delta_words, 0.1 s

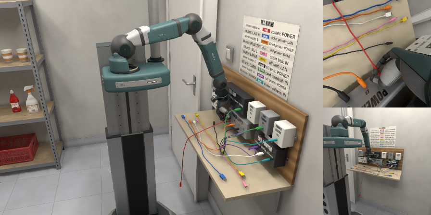R 351 710 1332, 45 75 -48, -24 62 75, 0, tips 20 35 107, 19 56 108, 6 45 63. Base. Camera 1664, -1 41 91, 100 3 0

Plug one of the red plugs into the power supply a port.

R right 12 up 2 away 3 tipright 1 close 1t500521487i505480485m500500500 B500500500
